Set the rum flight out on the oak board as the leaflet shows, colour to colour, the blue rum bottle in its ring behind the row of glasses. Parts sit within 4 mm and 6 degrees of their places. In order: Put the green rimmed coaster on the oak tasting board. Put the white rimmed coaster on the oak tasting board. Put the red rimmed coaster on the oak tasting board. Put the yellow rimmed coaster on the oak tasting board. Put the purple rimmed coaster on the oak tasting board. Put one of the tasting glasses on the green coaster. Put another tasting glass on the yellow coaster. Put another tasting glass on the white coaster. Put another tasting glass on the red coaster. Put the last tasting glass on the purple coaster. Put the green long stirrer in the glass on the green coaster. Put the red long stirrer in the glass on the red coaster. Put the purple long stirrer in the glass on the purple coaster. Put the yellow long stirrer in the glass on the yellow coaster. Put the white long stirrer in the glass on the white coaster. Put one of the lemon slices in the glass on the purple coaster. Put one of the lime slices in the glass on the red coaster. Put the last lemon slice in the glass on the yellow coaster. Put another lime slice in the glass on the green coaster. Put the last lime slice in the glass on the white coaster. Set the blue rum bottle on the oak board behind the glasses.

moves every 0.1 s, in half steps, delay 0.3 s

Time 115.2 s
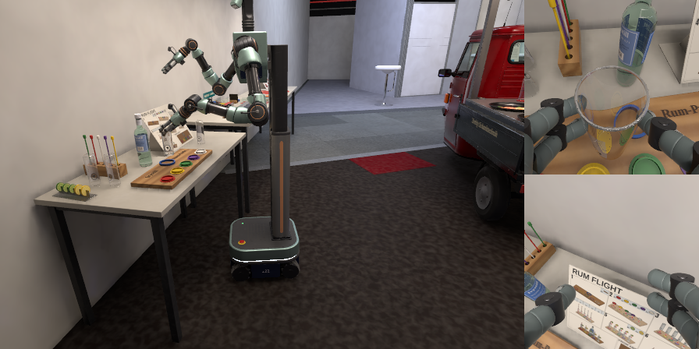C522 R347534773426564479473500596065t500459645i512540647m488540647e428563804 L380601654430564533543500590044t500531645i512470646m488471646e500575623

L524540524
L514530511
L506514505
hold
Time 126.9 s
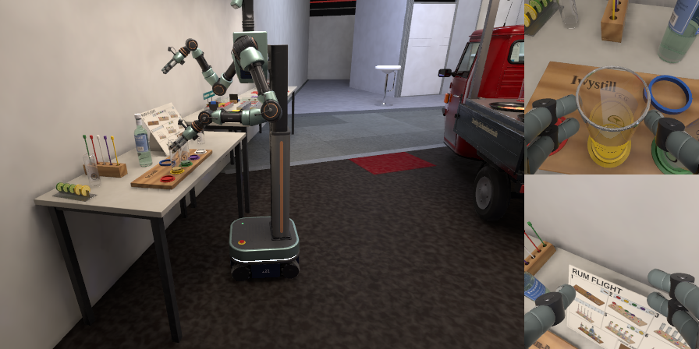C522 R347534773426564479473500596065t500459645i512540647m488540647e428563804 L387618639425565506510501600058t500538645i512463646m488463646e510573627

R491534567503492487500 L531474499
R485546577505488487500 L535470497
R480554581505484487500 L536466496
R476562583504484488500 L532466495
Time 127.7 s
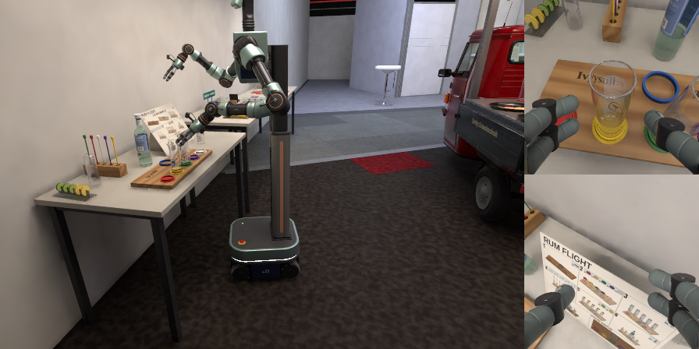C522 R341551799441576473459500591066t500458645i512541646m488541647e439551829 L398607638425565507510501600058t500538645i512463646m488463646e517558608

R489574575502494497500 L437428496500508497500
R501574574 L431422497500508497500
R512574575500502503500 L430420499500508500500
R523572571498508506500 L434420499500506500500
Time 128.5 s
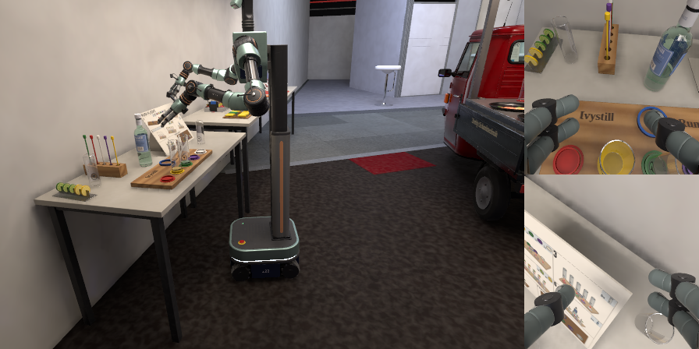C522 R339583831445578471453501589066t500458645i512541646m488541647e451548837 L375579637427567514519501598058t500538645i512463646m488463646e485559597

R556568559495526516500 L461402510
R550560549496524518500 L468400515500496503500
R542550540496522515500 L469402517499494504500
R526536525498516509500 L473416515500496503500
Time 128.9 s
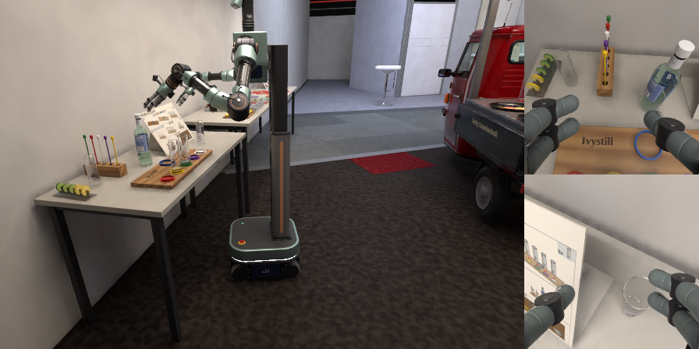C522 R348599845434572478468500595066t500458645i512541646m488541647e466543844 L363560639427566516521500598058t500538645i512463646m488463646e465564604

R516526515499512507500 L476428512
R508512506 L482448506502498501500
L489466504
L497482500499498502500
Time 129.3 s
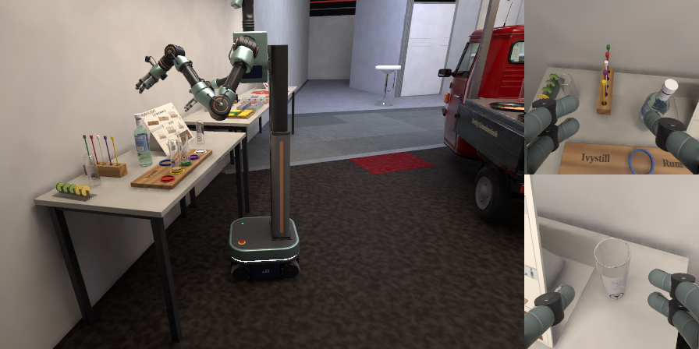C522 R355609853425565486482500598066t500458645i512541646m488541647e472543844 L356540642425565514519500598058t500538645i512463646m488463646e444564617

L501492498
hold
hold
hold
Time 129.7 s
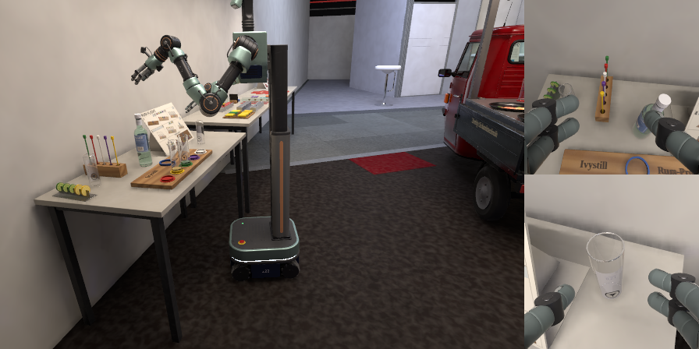C522 R356610854424564487484500599066t500458645i512541646m488541647e473544844 L354534644425565514518500598058t500538645i512463646m488463646e438563621

hold
R502496497 L504500495
hold
R502496497
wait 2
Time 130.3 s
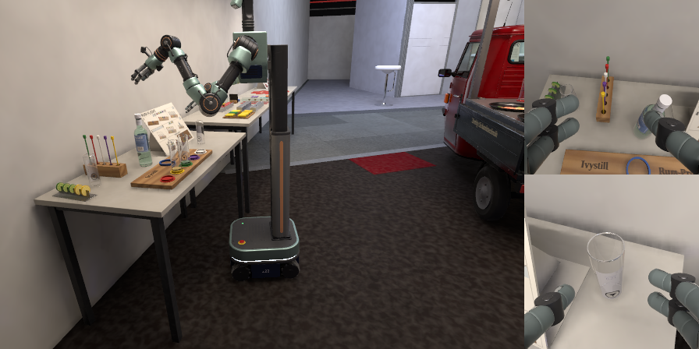C522 R356610854424564487484500599066t500458645i512541646m488541647e473544844 L353534643425564513518500598058t500538645i512463646m488463646e439563620

hold
R491506495
R476518492
R459534488
R447544487
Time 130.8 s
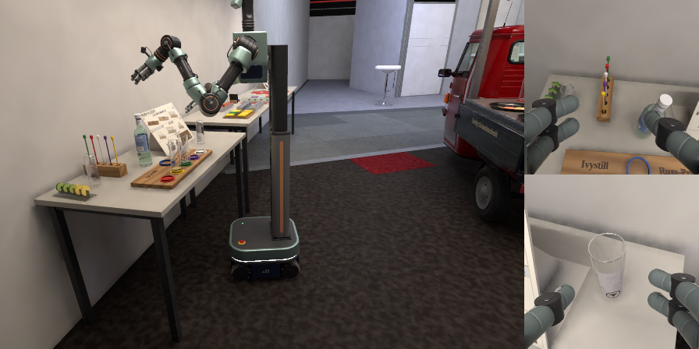C522 R355610854424564487484500599066t500458645i512541646m488541647e472545843 L354534643425564513518500598058t500538645i512463646m488463646e439563620

R445546485
R449542488t500504500i500496500m500496500
R465530493t500512500i500488500m500488500
R479518494t500512500i500488500m500488500
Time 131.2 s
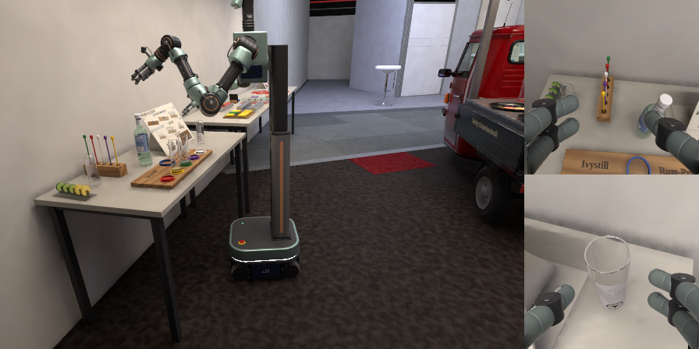C522 R345619851424564487483500599066t500458645i512541646m488541647e460559831 L354534643425564513518500598058t500538645i512463646m488463646e439563620

R492508497t500512500i500488500m500488500
Rt500501500i500500499m500500499
R503498500t500506498i500497499m500497499
Rt500512496i500493498m500493498
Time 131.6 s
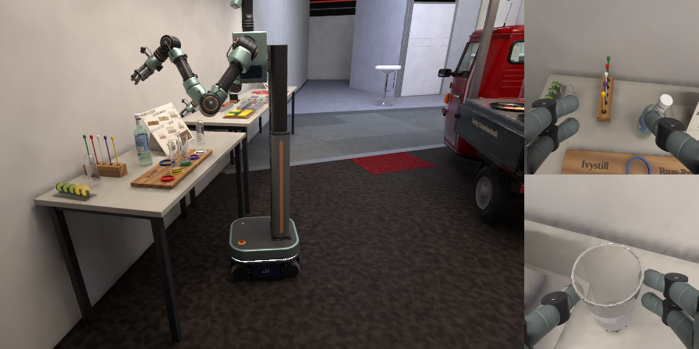C522 R338625850424564487483500599047t500467646i512531647m488531647e451561826 L353534643425564513518500598058t500538645i512463646m488463646e439563620

Rt500516496i500489498m500489498
hold
Rt500516496i500486497m500486497
hold
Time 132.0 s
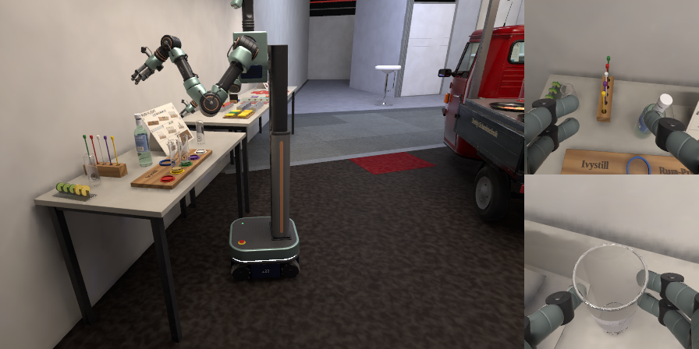C522 R338625850424564487484500599045t500469645i512531646m488531646e451561825 L354534643425564513518500598058t500538645i512463646m488463646e439563620

hold
hold
R501482498
R504466498
R513450503
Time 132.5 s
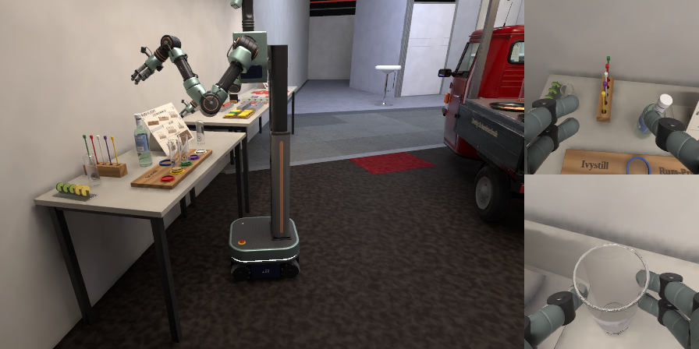C522 R338625850424564488484500599043t500470645i512530646m488530646e451561825 L354534643425564513518500598058t500538645i512463646m488463646e439563620

R528442504
R549438505
R565444505
R568456500
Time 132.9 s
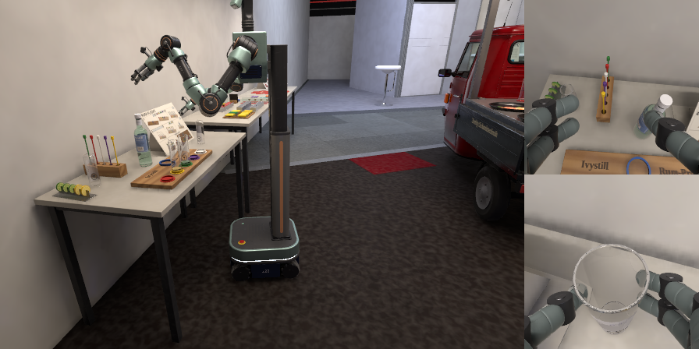C522 R340617850424564488484500599043t500470645i512530646m488530646e458558831 L353534643425564513518500598058t500538645i512463646m488463646e439563620

R561468497
R548480497
R531488496
R515492497
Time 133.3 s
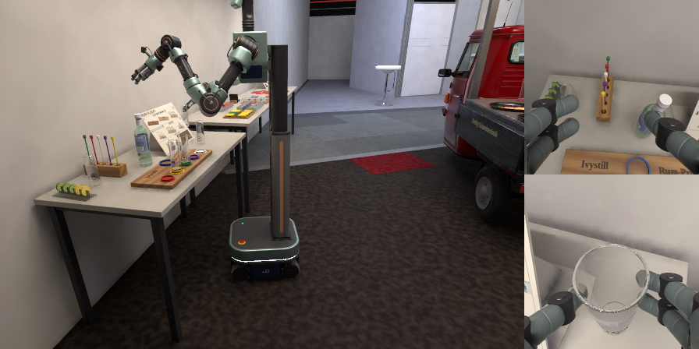C522 R354608851424564488484500599043t500470645i512530646m488530646e472543845 L354534643425564513518500598058t500538645i512463646m488463646e439563620

hold
hold
hold
hold
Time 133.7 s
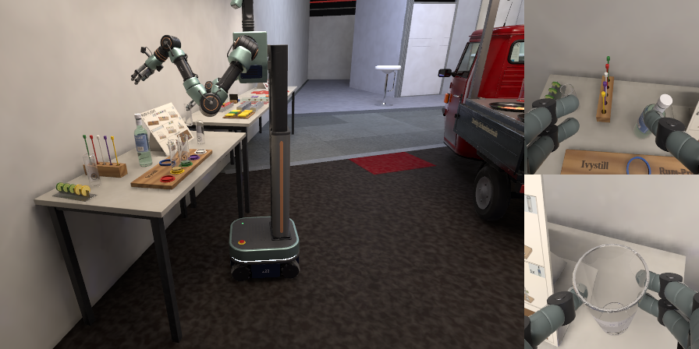C522 R358607851424564487484500599043t500470645i512530646m488530646e474536848 L353534643425564513518500598058t500538645i512463646m488463646e439563620

hold
B500502498
B499508494
B498517488
R505492494 B497527481
B496536475
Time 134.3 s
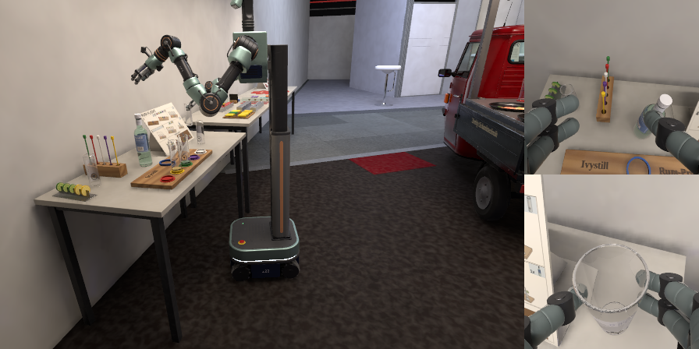C522 R358607851424564488484500599043t500470645i512530646m488530646e476536847 L353534644425564514518500598058t500538645i512463646m488463646e438563619

B496544469
B496550465
B495556461
B495561457
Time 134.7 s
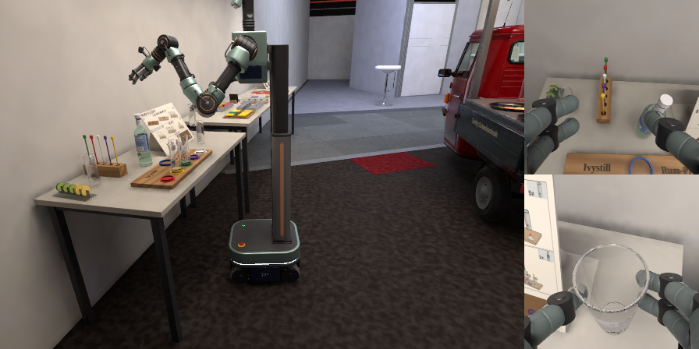C522 R369607847424564492490500600043t500470645i512530646m488530646e487536833 L351534640426564518524500597058t500538645i512463646m488463646e434563608

B495566452
B495568451
B495568452
B495570451
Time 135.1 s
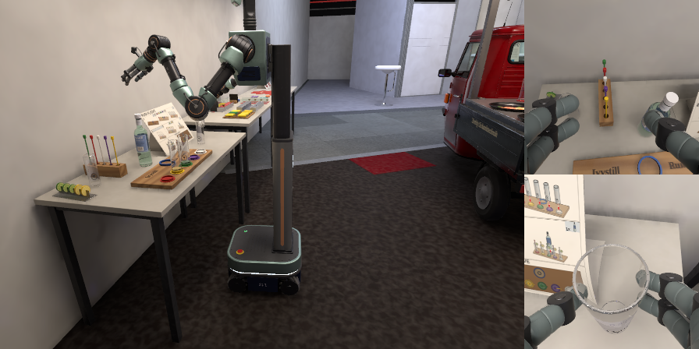C522 R389607836423564502503500600043t500470645i512530646m488530646e506536807 L345534634429564527536500593058t500538645i512463646m488463646e423563592

B495567452
B495564454
B495561456
B496556460
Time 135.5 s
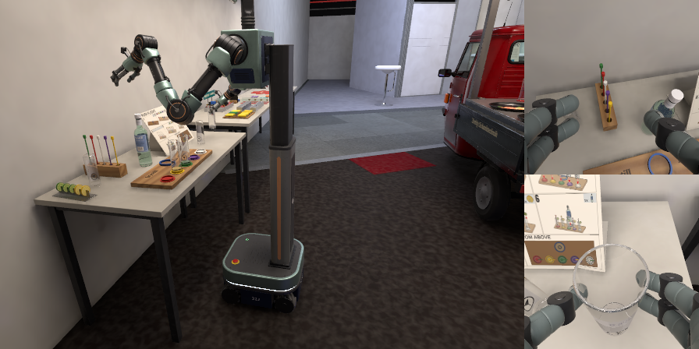C522 R411606820424564513517500598043t500470645i512530646m488530646e522536775 L338534626433564538550500587058t500538645i512463646m488463646e408563574

B496550465
B496543469
B496534475
B497526481
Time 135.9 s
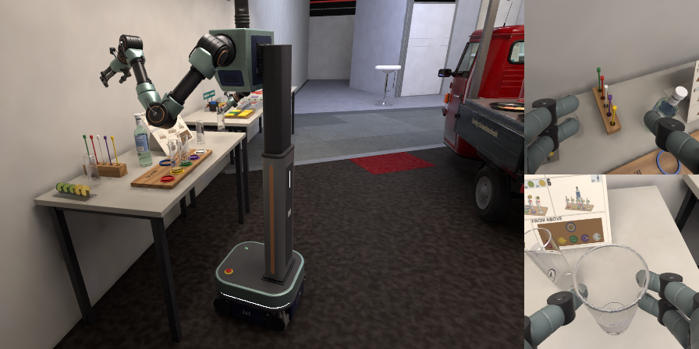C522 R428606804427564523530500595043t500470645i512530646m488530646e531536746 L330534621439564546560500580058t500538645i512463646m488463646e394563561

B498518488
B499509494
hold
hold
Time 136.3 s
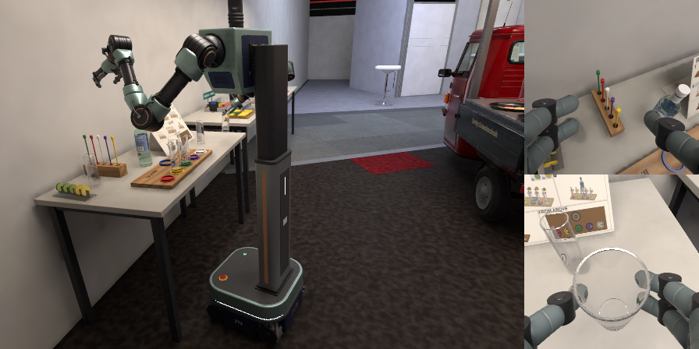C522 R436606794429564528537500593043t500470645i512529646m488530646e535536731 L325534618442564550566500575058t500538645i512463646m488463646e387563555

L504498501
hold
hold
hold
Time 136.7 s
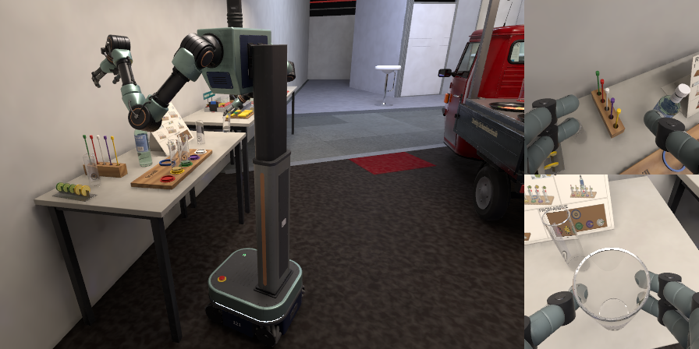C522 R437607794429564528537500593043t500470645i512529646m488530646e535536731 L325534619443564551566500575058t500538645i512463646m488463646e386563555

hold
hold
hold
R494498485500498500500
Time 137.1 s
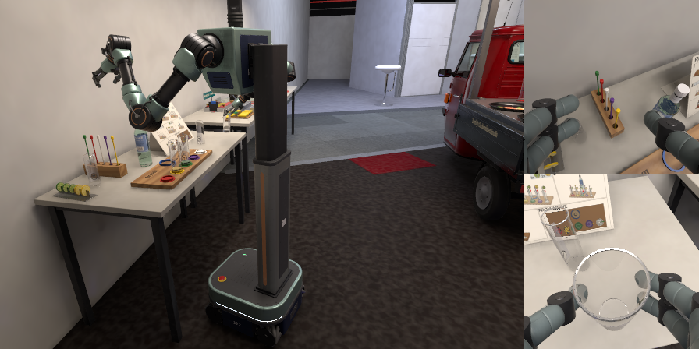C522 R437606794429564529537500593043t500470645i512529646m488530646e535536731 L325534618443564551566500575058t500538645i512463646m488463646e386563555

R482500471500494500500
R470502454500490500500
R460504441500488500500
R453504427502486501500
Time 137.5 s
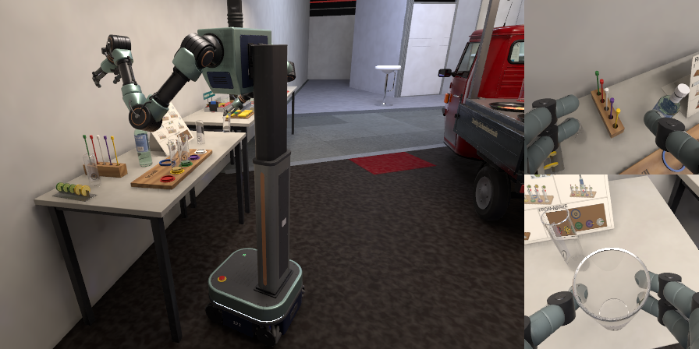C522 R436607792429564528536500593043t500470645i512529646m488530646e535538730 L326534619443564550566500575058t500538645i512463646m488463646e386563555

R450500415500484500500
R456494407500484500500
R463486405500484500500
R470484403500486500500
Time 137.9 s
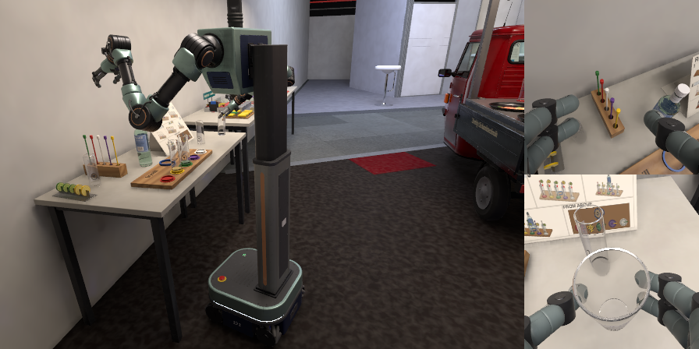C522 R426609779426564521527500596043t500470645i512529646m488530646e534546726 L325534619443564550566500575058t500538645i512463646m488463646e386563555

R472486399500488500500
R473490398499488502500
R472494399499486502500
R470498398500486500500
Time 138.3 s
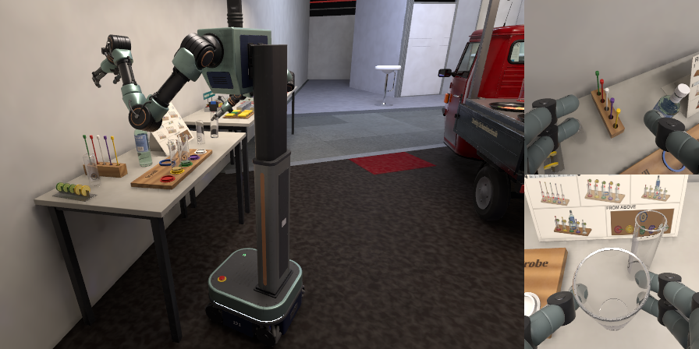C522 R418607758425564513517499599043t500470645i512529646m488530646e535551721 L325534619443564551566500575058t500538645i512463646m488463646e386563555

R468500401500486500500
R468500401500486500500
R470502403500486500500
R470504403499486502500
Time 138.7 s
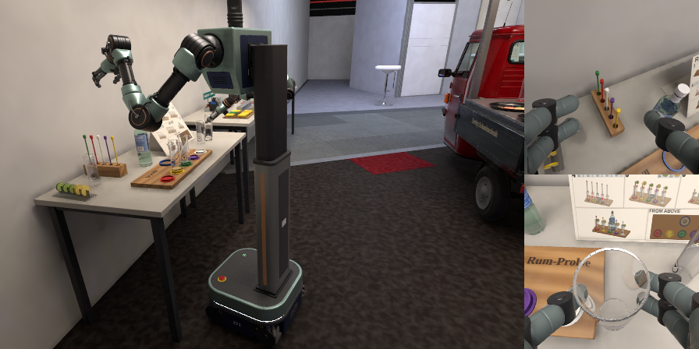C522 R412607737424564506507500600043t500470645i512529646m488530646e532564708 L325534619443564551566500575058t500538645i512463646m488463646e386563555

R468506401499486502500
R468506401500486500500
R469508407500488500500
R473508418498490499500
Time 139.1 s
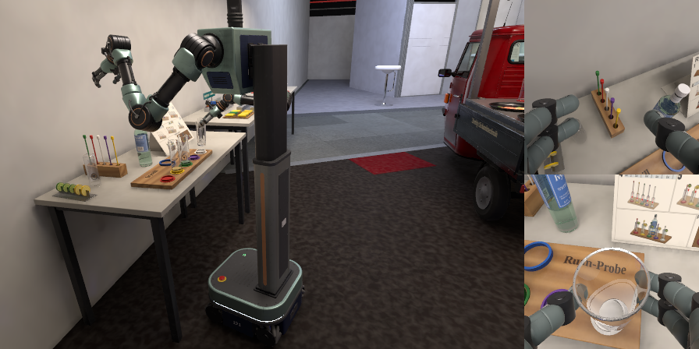C522 R404608716423564498497500600043t500470645i512529646m488530646e523578687 L325534618443564550566500575058t500538645i512463646m488463646e386563555

R479508433498490499500
R487508452499492502500
R494508472
R500504487500498500500
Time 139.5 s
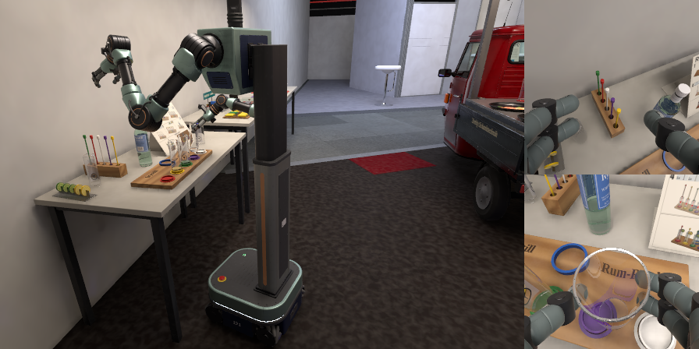C522 R398610697424565492489500599043t500470645i512529646m488530646e512583664 L325534618443564551566500575058t500538645i512463646m488463646e386563555

R501500496
hold
hold
hold
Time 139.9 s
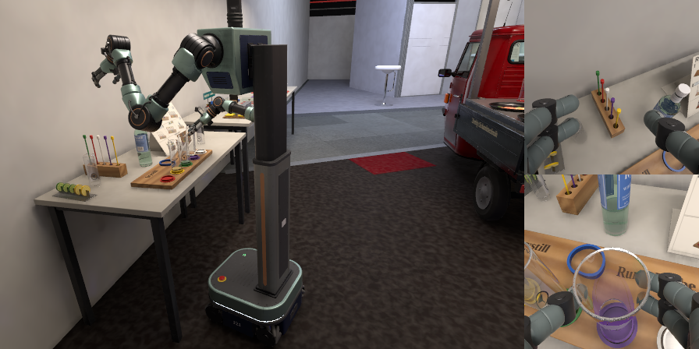C522 R396612691424564489486500599043t500470645i512529646m488530646e510583659 L325534618443564551566500575058t500538645i512463646m488463646e386563555

hold
R504498501
R505498504
hold
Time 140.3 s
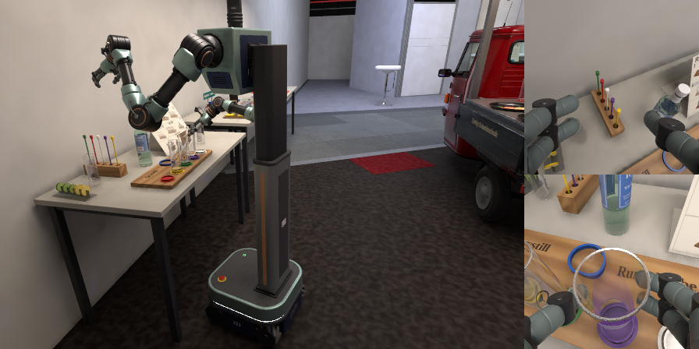C522 R396612691424564489486500599043t500470645i512529646m488530646e510583659 L325534618443564551566500575058t500538645i512463646m488463646e386563555

hold
hold
R502504501499500502500
R503512502496500502500
